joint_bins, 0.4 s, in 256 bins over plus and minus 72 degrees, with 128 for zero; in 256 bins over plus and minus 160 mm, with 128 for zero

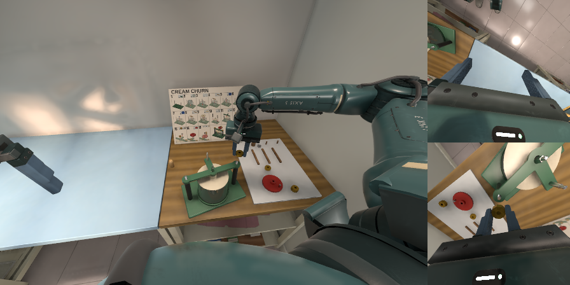R joints 102 63 -105 115 -88 84 -93, 407 -278 1036, 0 -1 -100, 58 82 0, 27. L joints 114 57 -84 122 -65 104 -111, 338 214 1201, 0 0 -100, 0 100 0, 110. Torso joints 475. Base. Camera 106 -35 1411, 69 -31 -66, -42 -91 0

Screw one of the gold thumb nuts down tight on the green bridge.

128 128 128 129 128 128 127 0 128 128 128 128 128 128 128 255 128 128 128 128
